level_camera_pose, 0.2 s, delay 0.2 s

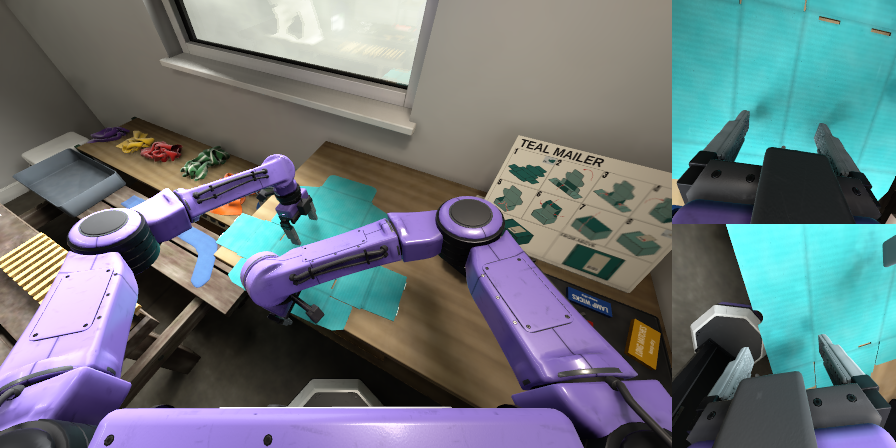R -98 593 225, 9 98 19, 41 -21 89, 94. L -96 598 450, 22 97 -11, -42 0 -91, 94. Base. Head 0 52. Camera 635, 0 79 62, 100 0 0
R475648306509598519541479589094 L476650363522597489458500409094 B500500500 E500500

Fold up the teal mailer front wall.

R474654309511596524540473588094 L474655364522597490458500409094
